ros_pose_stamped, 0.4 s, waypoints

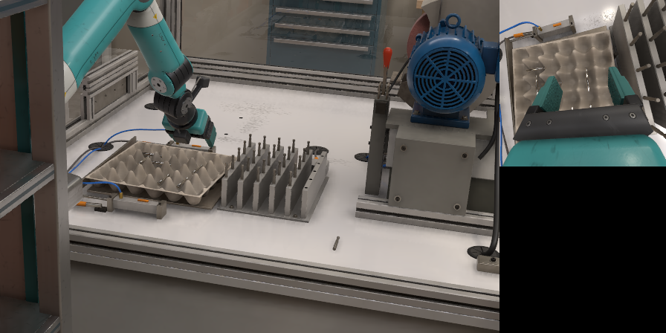R 780 -247 121, 74 -4 -67, -6 -100 0, 77. Camera -1019 -806 756, 91 21 -35, 24 -97 5
pose: {position: {x: 0.7798, y: -0.2473, z: 0.1207}, orientation: {x: 0.913, y: -0.026, z: 0.407, w: 0.010}}
gripper: {position: 0.0772}

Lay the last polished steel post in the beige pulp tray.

pose: {position: {x: 0.7499, y: -0.2459, z: 0.1514}, orientation: {x: 0.913, y: -0.029, z: 0.407, w: 0.012}}
gripper: {position: 0.0940}
